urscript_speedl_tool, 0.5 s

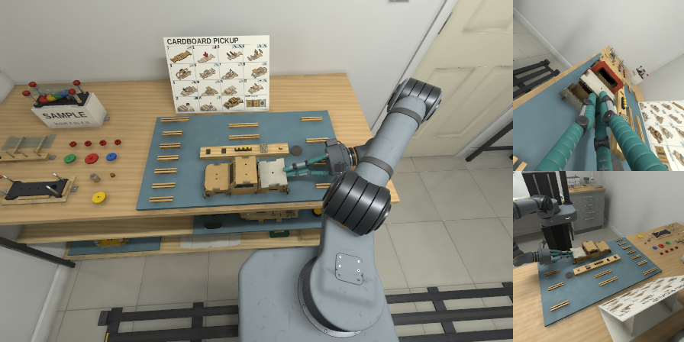R 107 699 454, -96 28 -8, -28 -96 -2, 9. Base. Camera 775, 0 84 54, 100 0 0

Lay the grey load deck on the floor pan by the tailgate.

speedl(in_tool([-0.001, -0.023, 0.004, 0.00, 0.00, 0.00]), a=5)
rq_move(240)
set_base([0.000, 0.000, 0.000])
